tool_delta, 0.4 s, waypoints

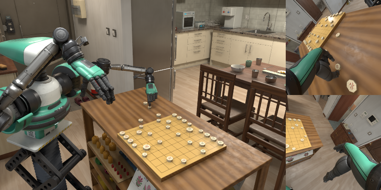R -164 323 740, 0 100 0, 93 0 -37, 96, tips 15 -12 123, 21 106 124, 4 106 125, -13 107 122, -28 104 102. L 33 708 1489, 0 100 -1, -10 2 99, 23, tips 15 -20 124, 15 -73 125, 6 -43 74, -10 -41 66, -22 -40 59. Base. Camera 751, -1 40 92, 100 2 0

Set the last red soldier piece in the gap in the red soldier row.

R500500500 L499501526500500499500t500501500i500500500m500500500r500500500l500500500 B500500500
